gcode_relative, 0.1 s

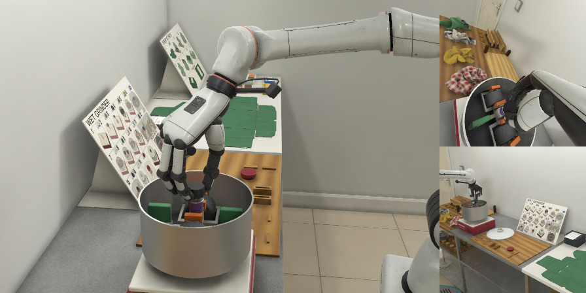R 577 133 1043, -2 -1 -100, 60 80 -2, 29, tips 21 42 176, 34 93 178, 9 92 177, -15 61 79, -31 59 72. Base. Camera 264 991 1541, 27 -87 -41, -95 -30 1

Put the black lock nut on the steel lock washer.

G91 G1 X-1.1 Y0.8 Z0.1 A0.2 B0.0 C-6.3 S13.6
